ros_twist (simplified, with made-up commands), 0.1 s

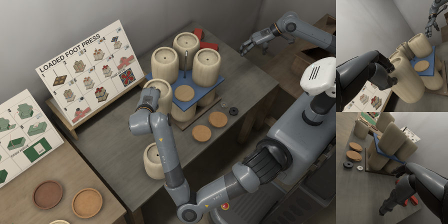R 468 -342 201, 11 13 -98, 60 78 17, 96, tips 17 -13 122, 29 107 123, 6 107 124, -13 40 66. L 534 261 346, 27 -36 -89, -54 71 -45, 12, tips 16 -32 123, 25 -61 124, 6 -62 125, -14 -42 56. Base. Camera 0 740 1399, 37 -38 -84, -72 -70 0

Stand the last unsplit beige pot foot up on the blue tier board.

right_twist: {linear: {x: 0.000, y: 0.000, z: 0.000}, angular: {x: 0.00, y: 0.00, z: 0.00}}
right_gripper: {position: 0.096}
right_thumb: {thumb_x: 0.000, thumb_y: 0.000, thumb_z: 0.000}
right_index: {index_x: 0.000, index_y: 0.000, index_z: 0.000}
right_middle: {middle_x: 0.000, middle_y: 0.000, middle_z: 0.000}
right_ring: {ring_x: 0.000, ring_y: 0.000, ring_z: 0.000}
left_twist: {linear: {x: -0.037, y: -0.239, z: 0.001}, angular: {x: 0.00, y: 0.01, z: -0.07}}
left_gripper: {position: 0.000}
left_thumb: {thumb_x: 0.000, thumb_y: 0.000, thumb_z: 0.000}
left_index: {index_x: 0.000, index_y: 0.000, index_z: 0.000}
left_middle: {middle_x: 0.000, middle_y: 0.000, middle_z: 0.000}
left_ring: {ring_x: 0.000, ring_y: 0.000, ring_z: 0.000}
cmd_vel: {linear: {x: 0.000, y: 0.000}, angular: {z: 0.00}}
